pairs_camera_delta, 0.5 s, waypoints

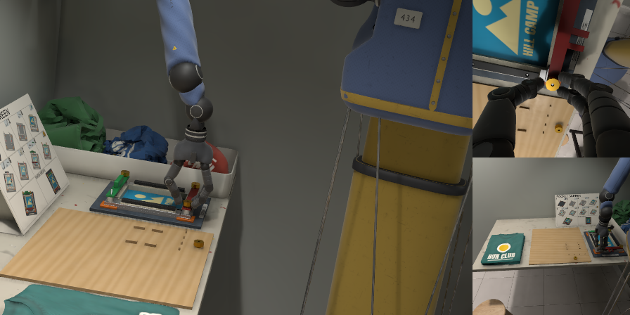R -139 117 2129, -14 95 28, 99 12 11, 24, tips 0 -24 177, 15 22 178, -15 22 178. Camera 803, 15 -95 -28

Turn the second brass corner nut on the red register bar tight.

position x=+1 y=+1 z=-3 rotation rx=+7.8 ry=-52.6 rz=-15.5 grip=-1 thumb thumb_x=+0 thumb_y=+0 thumb_z=+0 index index_x=+0 index_y=+0 index_z=+0 middle middle_x=+0 middle_y=+0 middle_z=+0
